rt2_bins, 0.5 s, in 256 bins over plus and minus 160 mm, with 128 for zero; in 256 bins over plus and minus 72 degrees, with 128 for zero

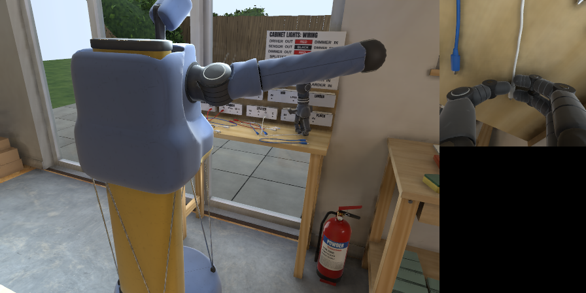R 618 -523 854, 4 -10 -99, 87 49 -1, 3, tips 0 -15 158, 15 10 160, -15 12 160. Camera -963 -661 1377, 86 34 -37, 38 -93 1

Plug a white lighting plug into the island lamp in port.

0 128 128 128 128 128 128 233 128 122 129 128 135 129 128 135 129
